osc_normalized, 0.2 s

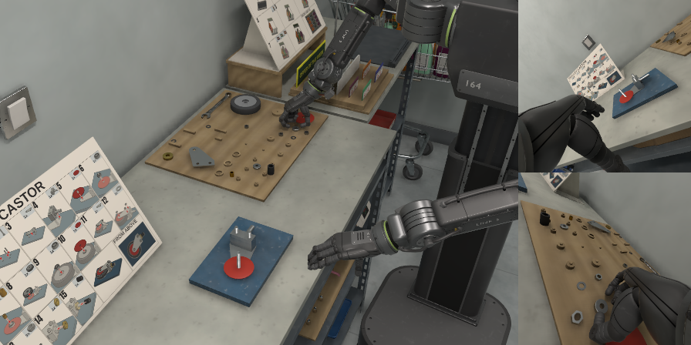R 42 -552 15, 14 10 -99, 58 -82 0, 18, tips 14 18 91, 14 60 91, 5 36 62, -8 34 55, -18 33 50. L 588 -167 120, 12 -27 -96, -41 87 -29, 81, tips 13 10 103, 18 -89 104, 3 -90 105, -11 -90 102, -24 -88 86. Base. Camera 1316 101 938, -68 -41 -61, -52 85 0

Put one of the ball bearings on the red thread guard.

[0.002, 0.000, -0.006, 0.000, 0.000, 0.000, 0.54, 0.000, 0.000, 0.000, 0.000, 0.000, 0.000, 0.000, 0.000, 0.000, 0.000, 0.000, 0.000, 0.000, 0.000, 0.000, 0.000, 0.000, 0.000, 0.000, 0.000, 0.000, -1.00, 0.000, 0.000, 0.000, 0.000, 0.000, 0.000, 0.000, 0.000, 0.000, 0.000, 0.000, 0.000, 0.000, 0.000, 0.000, 0.000, 0.000, 0.000]
